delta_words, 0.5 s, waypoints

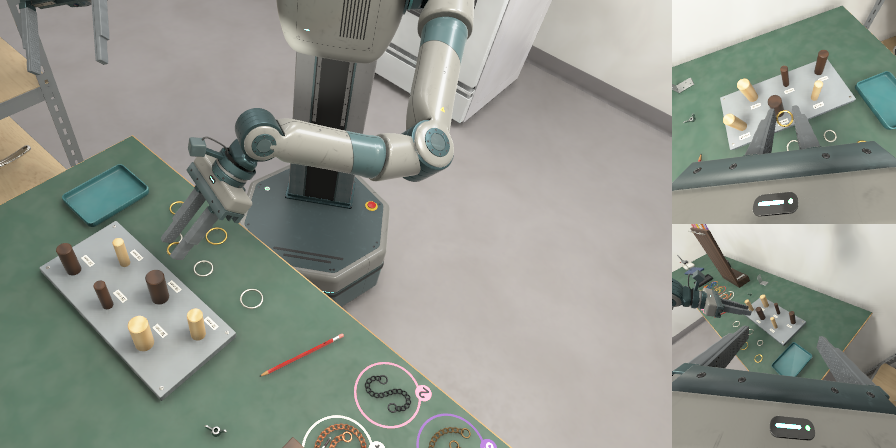R -428 622 848, 15 59 -80, -95 30 4, 128. L -205 795 576, -55 75 -37, -56 0 83, 32. Camera 923, 8 77 63, 99 -11 0

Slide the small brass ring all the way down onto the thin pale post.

R right 0 tipaway 0 L left 105 down 6 away 24 tipaway 0 close 10
